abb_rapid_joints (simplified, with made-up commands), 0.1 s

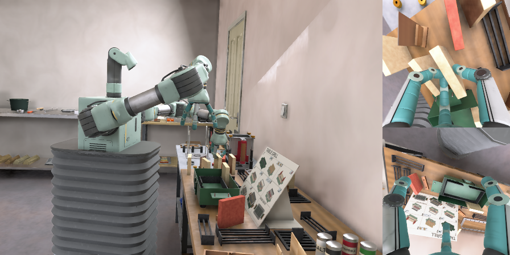R joints 114 8 -77 98 -109 127 140, 382 35 361, 0 0 -100, 0 100 0, 142, tips 0 -82 147, 71 41 147, -71 41 147. L joints 96 72 -102 97 -138 115 4, 433 529 128, -8 25 -97, 96 29 0, 13, tips 0 22 146, 6 -9 142, -5 -9 142. Torso joints 355. Base. Camera 570 -1323 517, -15 98 -12, 99 16 4
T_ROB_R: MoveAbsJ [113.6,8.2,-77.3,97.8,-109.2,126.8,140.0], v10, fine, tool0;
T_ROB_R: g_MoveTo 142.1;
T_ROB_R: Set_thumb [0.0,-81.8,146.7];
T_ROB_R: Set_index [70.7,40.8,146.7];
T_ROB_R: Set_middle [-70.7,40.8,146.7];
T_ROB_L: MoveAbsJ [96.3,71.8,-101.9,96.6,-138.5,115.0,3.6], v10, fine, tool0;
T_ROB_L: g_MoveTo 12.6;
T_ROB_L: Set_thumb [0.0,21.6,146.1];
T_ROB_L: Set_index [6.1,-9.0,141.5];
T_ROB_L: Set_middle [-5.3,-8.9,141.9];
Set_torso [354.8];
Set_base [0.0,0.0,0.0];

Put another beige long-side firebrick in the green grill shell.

T_ROB_R: MoveAbsJ [113.6,8.2,-77.3,97.9,-109.2,126.8,140.1], v10, fine, tool0;
T_ROB_L: MoveAbsJ [103.5,71.6,-102.9,96.5,-140.3,123.3,-2.4], v300, fine, tool0;
T_ROB_L: g_MoveTo 0.0;
T_ROB_L: Set_thumb [0.0,-4.9,131.7];
T_ROB_L: Set_index [-9.4,5.5,126.9];
T_ROB_L: Set_middle [11.2,6.6,126.3];
